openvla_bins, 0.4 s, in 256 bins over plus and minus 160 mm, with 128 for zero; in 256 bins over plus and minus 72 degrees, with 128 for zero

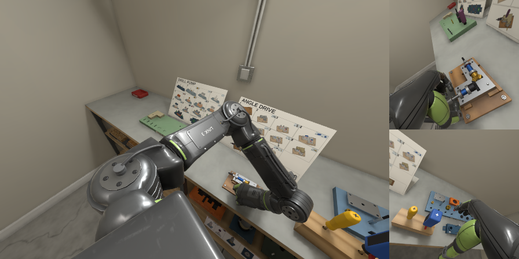R 466 213 184, 0 77 64, 82 -37 44, 96, tips 15 -12 123, 21 106 124, 4 106 125, -13 107 122, -28 104 102. L 209 291 545, 6 70 71, 81 38 -45, 12, tips 18 -27 107, 17 -67 107, 7 -43 71, -10 -40 62, -22 -40 56. Base. Head 55 40. Camera 597, 0 -77 -64

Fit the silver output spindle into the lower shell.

128 128 128 128 128 128 255 128 128 128 128 128 128 128 128 128 128 128 128 128 128 128 128 111 114 128 128 128 34 128 128 128 128 128 128 128 128 128 128 128 129 128 128 129 128 128 128 128 128
